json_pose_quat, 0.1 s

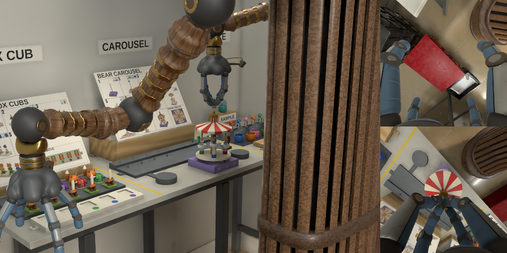R 562 -234 1068, -1 -2 -100, -7 100 -2, 17, tips 0 -18 178, 10 0 179, 0 19 178, -11 0 179. L 249 653 901, 0 0 -100, 0 -100 0, 195, tips 0 110 179, 110 0 179, 0 -110 179, -110 0 179. Base. Camera -886 1140 1487, 73 -63 -25, -65 -76 0
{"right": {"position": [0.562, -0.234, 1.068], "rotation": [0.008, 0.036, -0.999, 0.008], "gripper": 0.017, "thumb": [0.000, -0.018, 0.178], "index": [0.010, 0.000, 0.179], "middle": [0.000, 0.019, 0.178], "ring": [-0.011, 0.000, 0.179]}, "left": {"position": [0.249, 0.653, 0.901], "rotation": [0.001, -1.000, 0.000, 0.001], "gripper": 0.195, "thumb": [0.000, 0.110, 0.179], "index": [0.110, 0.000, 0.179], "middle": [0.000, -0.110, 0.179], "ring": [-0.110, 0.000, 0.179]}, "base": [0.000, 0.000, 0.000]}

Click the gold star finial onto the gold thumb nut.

{"right": {"position": [0.564, -0.234, 1.058], "rotation": [0.012, 0.031, -0.999, 0.012], "gripper": 0.002, "thumb": [0.000, -0.004, 0.171], "index": [-0.011, 0.000, 0.164], "middle": [0.000, -0.002, 0.166], "ring": [0.011, 0.000, 0.165]}, "left": {"position": [0.249, 0.653, 0.900]}}
